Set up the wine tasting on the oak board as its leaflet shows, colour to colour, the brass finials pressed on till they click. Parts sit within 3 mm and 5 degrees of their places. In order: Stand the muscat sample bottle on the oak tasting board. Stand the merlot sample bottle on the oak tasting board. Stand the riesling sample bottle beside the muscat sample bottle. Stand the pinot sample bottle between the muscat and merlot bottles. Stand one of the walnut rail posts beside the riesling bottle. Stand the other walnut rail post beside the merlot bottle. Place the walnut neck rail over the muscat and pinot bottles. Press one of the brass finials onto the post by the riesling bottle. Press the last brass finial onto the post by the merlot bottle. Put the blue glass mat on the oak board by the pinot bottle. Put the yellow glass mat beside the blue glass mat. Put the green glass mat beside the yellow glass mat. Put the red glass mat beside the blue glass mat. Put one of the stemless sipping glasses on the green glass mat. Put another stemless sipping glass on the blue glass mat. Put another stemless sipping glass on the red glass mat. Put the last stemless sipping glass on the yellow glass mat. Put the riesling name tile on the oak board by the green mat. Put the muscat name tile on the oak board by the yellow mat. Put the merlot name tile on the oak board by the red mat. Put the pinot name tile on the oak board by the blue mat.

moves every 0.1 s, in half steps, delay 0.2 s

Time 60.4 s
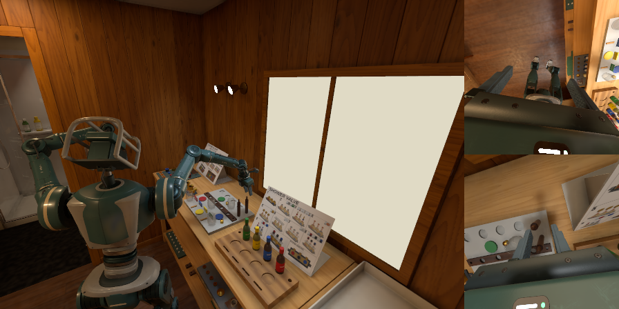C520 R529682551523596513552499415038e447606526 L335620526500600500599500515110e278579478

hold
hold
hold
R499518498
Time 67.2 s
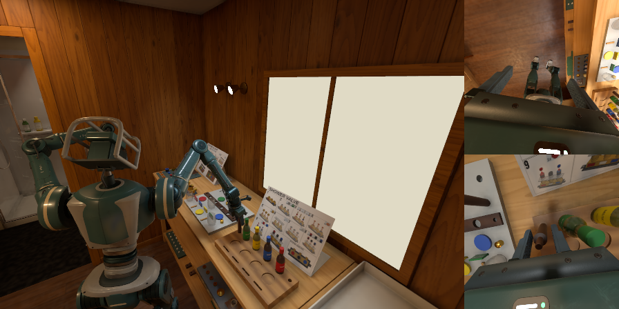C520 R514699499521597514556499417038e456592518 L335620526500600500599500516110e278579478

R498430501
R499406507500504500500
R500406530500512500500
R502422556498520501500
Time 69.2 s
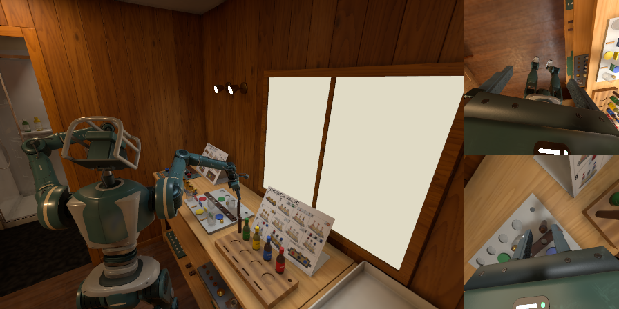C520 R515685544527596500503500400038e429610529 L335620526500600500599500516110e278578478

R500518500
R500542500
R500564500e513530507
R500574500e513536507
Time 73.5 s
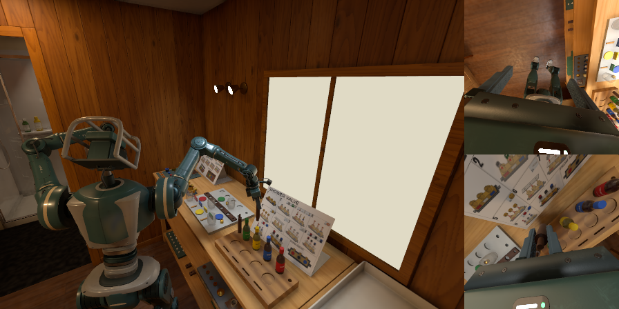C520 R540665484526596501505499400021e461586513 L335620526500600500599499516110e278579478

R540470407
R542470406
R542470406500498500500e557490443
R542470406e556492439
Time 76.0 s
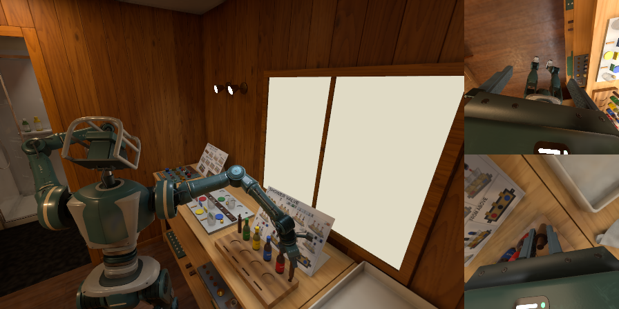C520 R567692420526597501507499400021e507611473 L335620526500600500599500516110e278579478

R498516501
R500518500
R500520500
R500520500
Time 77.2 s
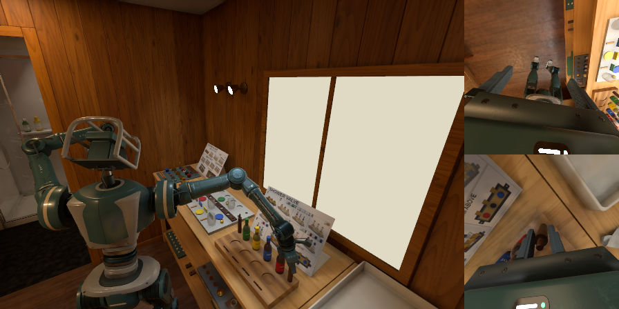C520 R567700420525597500506499400036e508614471 L335620526500600500599500516110e278579478

R500482500
R500462500
R498432501
R496408505500502500500
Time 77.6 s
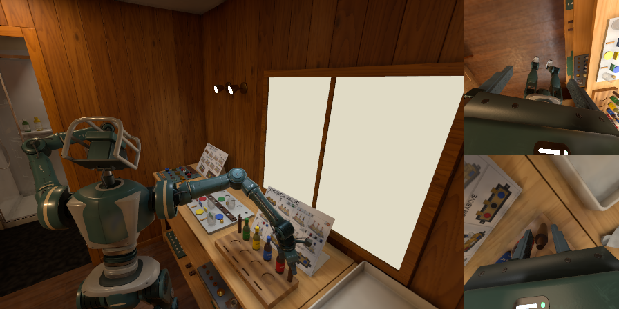C520 R567697420525597500506499400038e507612472 L335620526500600500599500516110e278579478

R489402522500504500500
R477412540501508502500
R463438562502512503500
R453464581503516505500e445446562
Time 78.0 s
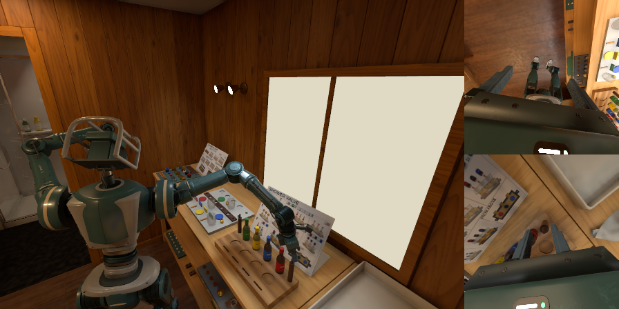C520 R565678423525597500504499400038e502603480 L335620526500600500599500516110e278578478

R448484591503518505500
R445496595503518505500
R445502595501520506500
R447502594503520505500
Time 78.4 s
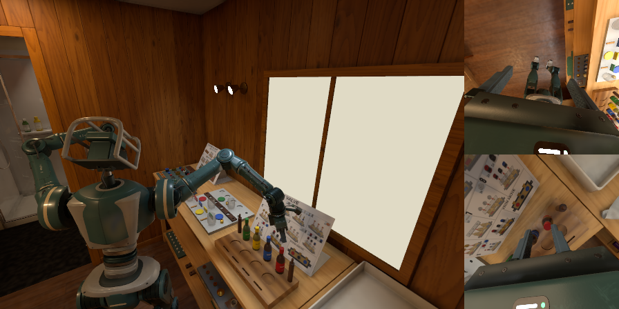C520 R555671441523597498492500400038e489594494 L335620526500600500599500516110e278579478

R447502594503518505500e432488559
R444500593504518507500e428492556
R444500593504518507500e428500552
R447502594503518505500e426506548
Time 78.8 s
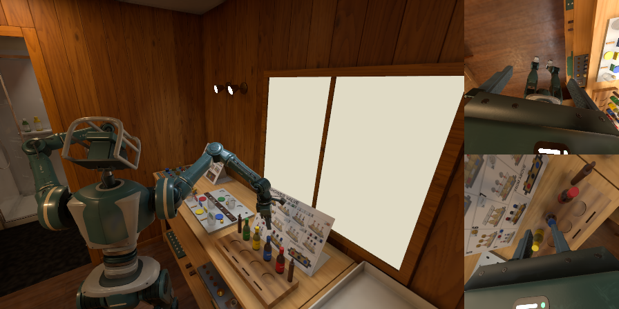C520 R543671462519598497477501403038e474592508 L335620526500600500599500515110e278579478

R447504594503518505500e424510545
R444508593503520505500e427514541
R446510592503520505500e426516536
R446514592503518505500e430520530
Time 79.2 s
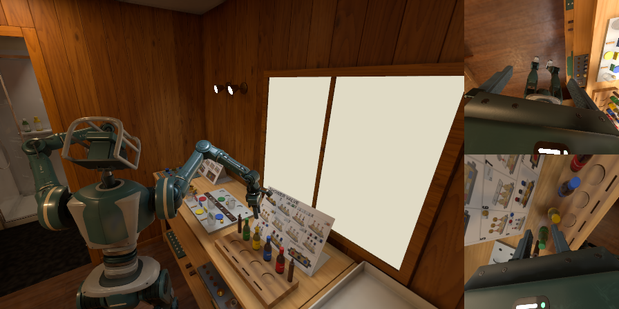C520 R532671482516599496464502407038e457594519 L335620526500600500599500516110e278579478

R446518592503518505500e431522525
R446520592503520505500
R448522591503520505500
R448526591503518505500
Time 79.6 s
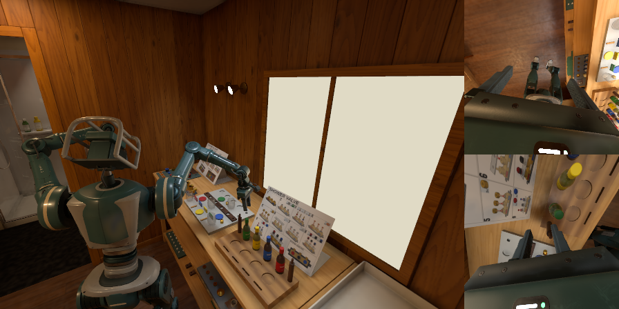C520 R520675502512599496450503413038e442599525 L335620526500600500599500516110e278579478

R448528591503518505500e450524509
R447530589503520505500e456524506
R447530589503520505500e460526506
R448530588503518505500e464530506
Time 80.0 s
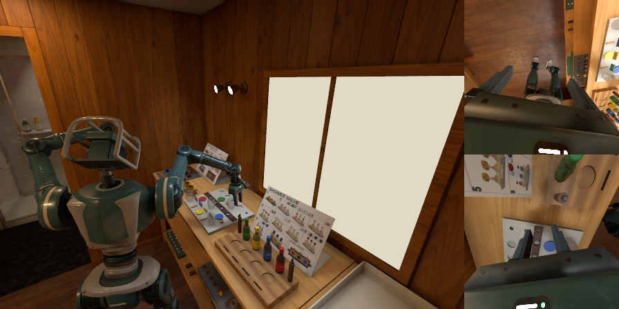C520 R509681522509600496438502421038e430605527 L335620526500600500599500516110e278579478

R449530590503518505500e468528504
R448532591503520505500e474528503
R449530590504520503500e479528503
R448530588502518503500e483528503
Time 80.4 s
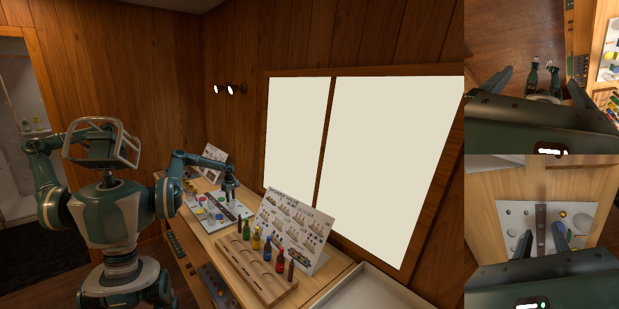C520 R498687542505600497427501431038e424612528 L335620526500600500599500516110e278579478

R449534586503518505500e493530504
R452538579503518505500e497532504
R468534557504512503500
R482528533503506501500
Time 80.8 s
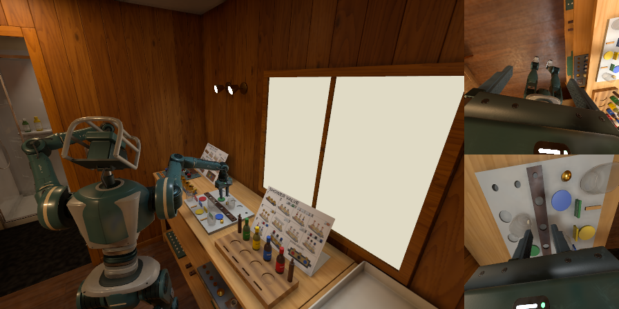C520 R487695561502600498418500442038e422619529 L335620526500600500599500516110e278579478

R493518513
hold
hold
hold
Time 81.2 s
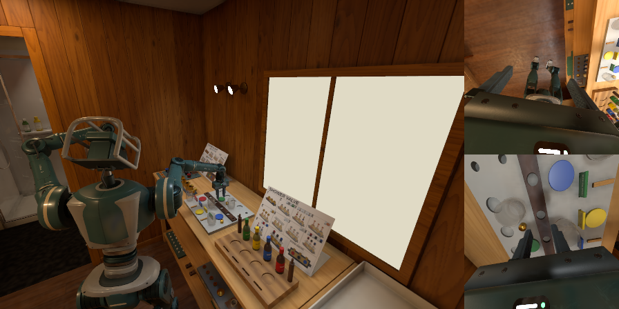C520 R483700568501600499416501446038e422622530 L335620526500600500599500516110e278579478

R498512501500502500512
R497530504
R499550503
R500564500
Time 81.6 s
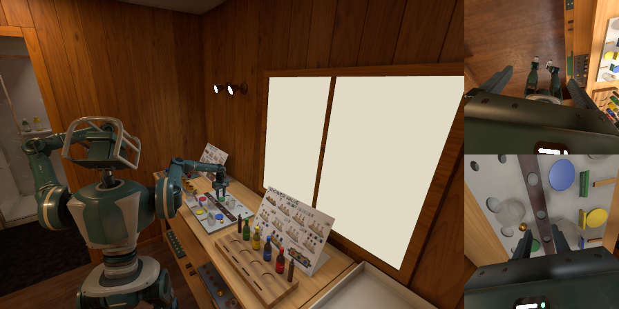C520 R483702568501600499416501446047e422624530 L335620526500600500599500516110e278579478

R500568500e515536503
R500564500e517530502
R500546500e509526500
R499530498
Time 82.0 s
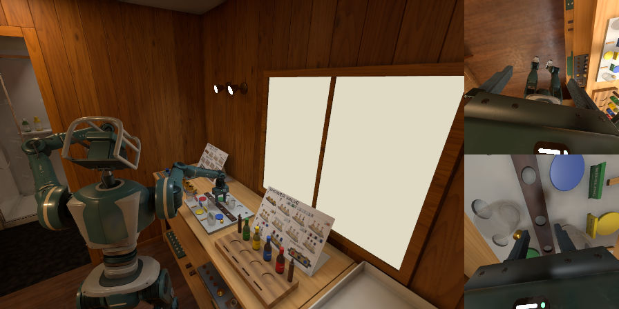C520 R483715568501600499416500446050e425632530 L335620526500600500599500516110e278579478

hold
R500504500
hold
hold
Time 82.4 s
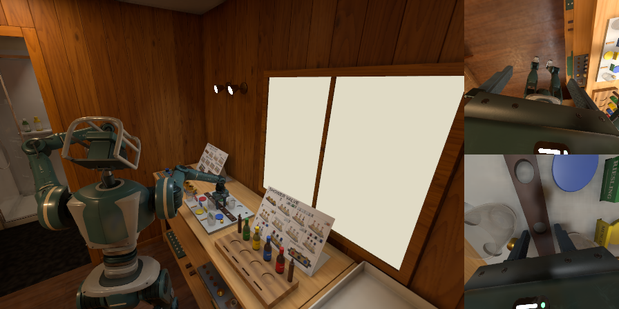C520 R483721568501600500416501446050e425634530 L335620526500600500599500516110e278579478

R500500500500500500460
R500500500500500500460
R500500500500500500460
R500500500500500500460
hold
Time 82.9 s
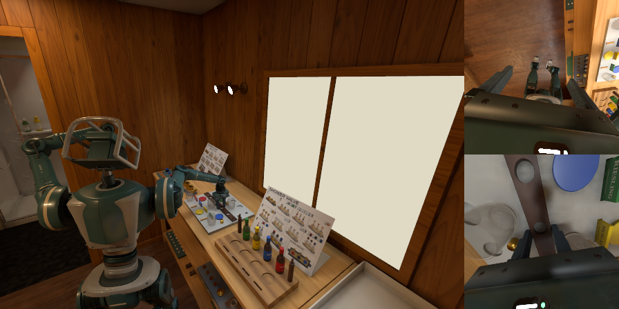C520 R483721568501600500416501446038e425634530 L335620526500600500599500516110e278579478

hold
R500496500
R500482500
R500466500
R500460500
R500462500
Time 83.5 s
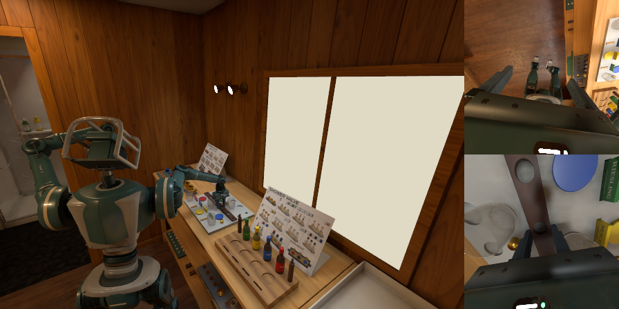C520 R483718568501600500416501446037e424632530 L335620526500600500599500516110e278579478

R500476500
hold
hold
hold
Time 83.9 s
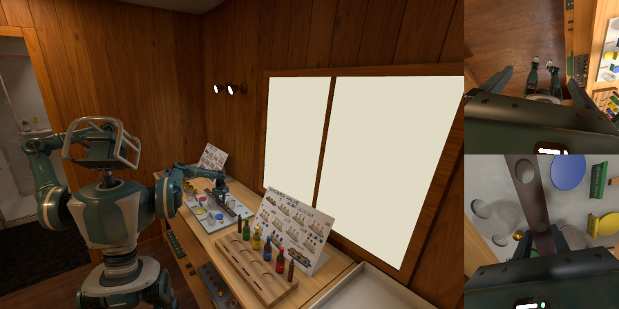C520 R483712568501600499416501446037e423629530 L335620526500600500599500516110e278579478

R500482500
R502460499e497470499
R506430490
R512410477
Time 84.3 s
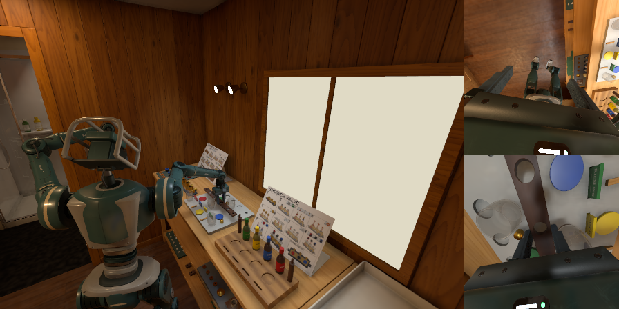C520 R483708568501600500416501446037e423627530 L335620526500600500599500516110e278579478

R522408461
R531420441e498446492
R539436426e507448492
R546450417e514454492
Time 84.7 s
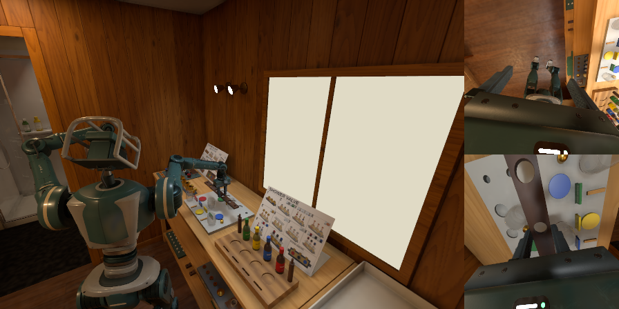C520 R488689560501600500416501446037e421615529 L335620526500600500599500516110e278579478

R550460413
R551468410
R550474408
R549478407e543472495
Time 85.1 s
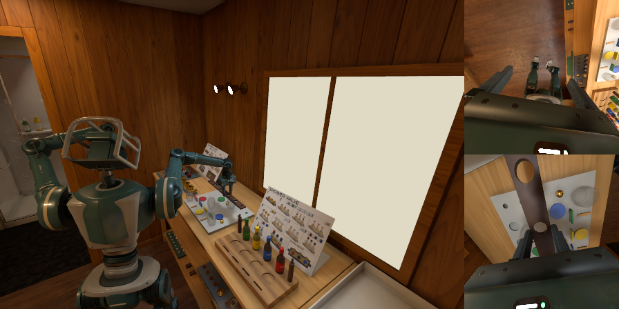C520 R498680541501600500416500446037e425606527 L335620526500600500599500515110e278579478

R550482406500498500500e549470493
R552486405e555478492
R553492406e560484492
R551496407e565486489
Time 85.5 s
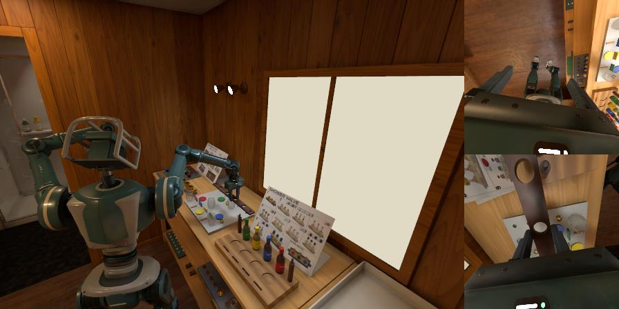C520 R508676520500600500416500445037e435601526 L335620526500600500599500516110e278579478

R550498406e570488486
R550500406e574492481
R552500405e579494477
R552500405e580494471
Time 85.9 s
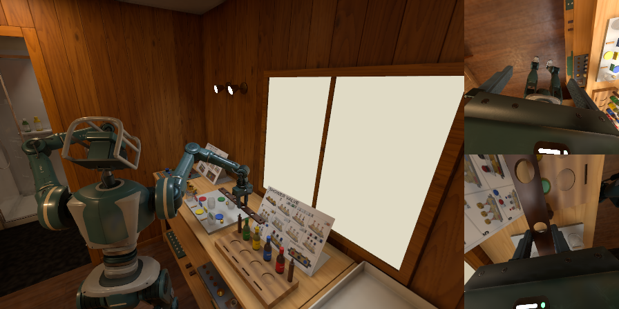C520 R519676499500600499416500445037e451598523 L335620526501600500599499516110e278579478

R552498405
R550498406
R550500406
R551502407500498500500
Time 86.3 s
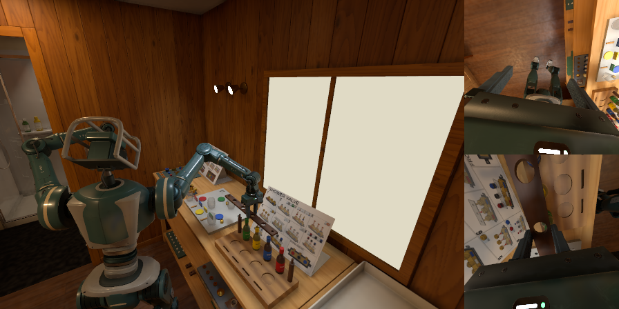C520 R530676478500600499416499445037e468598515 L335620526501600500599499516110e278579478

R550504406e576508447
R547508412e568510446
R535516435e550514458
R521520463
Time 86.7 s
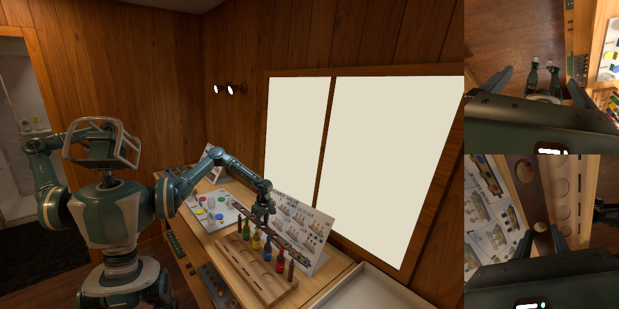C520 R541677457499600499417499445037e485600504 L335620526501600500599499515110e278579478

R508512486
hold
R500500500
hold
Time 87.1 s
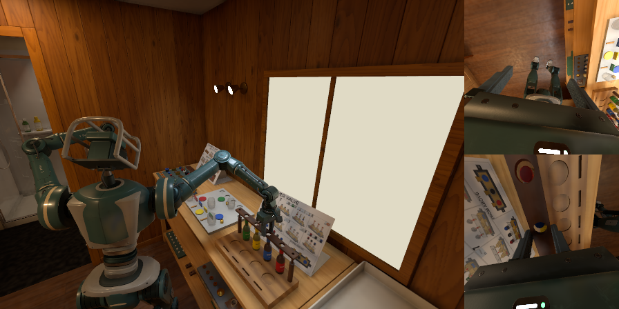C520 R543679452500600499417499445037e489602500 L335620526500600500599500516110e278579478

hold
R501506502
R501512502497500499500
R501516502
R501516502
